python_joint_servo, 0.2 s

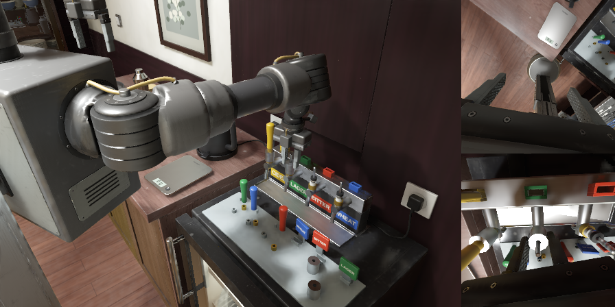R joints 89 27 -110 63 -71 9 -40, 626 -316 173, 0 0 -100, -21 -98 0, 32. L joints 170 15 -144 121 -32 54 -173, 384 186 560, 0 0 -100, 0 -100 0, 110. Torso joints 938. Base. Camera -228 -616 766, 72 45 -53, 50 -86 -4
right.servo_j([1.558, 0.474, -1.928, 1.104, -1.240, 0.153, -0.697])
right.gripper.move(0.032)
left.servo_j([2.960, 0.262, -2.515, 2.120, -0.563, 0.948, -3.011])
left.gripper.move(0.110)
torso.move(0.938)
base.move(0.000, 0.000, 0.000)

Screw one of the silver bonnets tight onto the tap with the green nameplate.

right.servo_j([1.544, 0.474, -1.894, 1.091, -1.261, 0.134, -0.556])
right.gripper.move(0.028)
left.servo_j([2.959, 0.262, -2.516, 2.120, -0.563, 0.947, -3.013])
